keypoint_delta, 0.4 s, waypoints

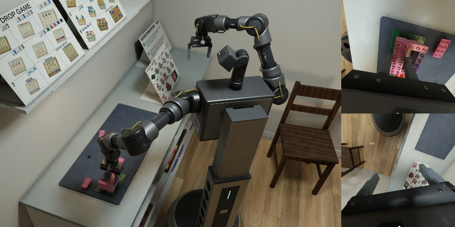R 228 968 1649, 0 100 0, -97 0 -22, 110. L -220 1378 1043, -1 100 0, -95 -1 32, 31. Base. Camera 2266, 4 66 75, 100 -6 0

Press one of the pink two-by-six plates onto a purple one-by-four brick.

R496500499501499500501500500 L499497500530500490473499509 B500500500
